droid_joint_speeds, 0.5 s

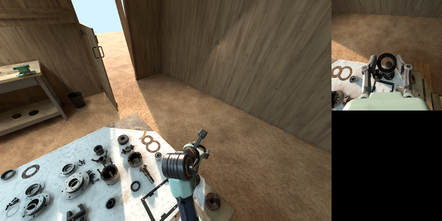R joints 37 24 117 -46 -100 -147, 297 -426 1074, -8 -81 -57, -99 10 0, 52. Torso joints 262. Base. Camera 247 -71 1556, 43 -64 -63, -83 -56 0

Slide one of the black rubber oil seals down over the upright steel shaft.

[0.02, -0.15, -0.05, 0.03, 0.15, 0.13, 0.46, 0.000, 0.000, 0.000, 0.000]
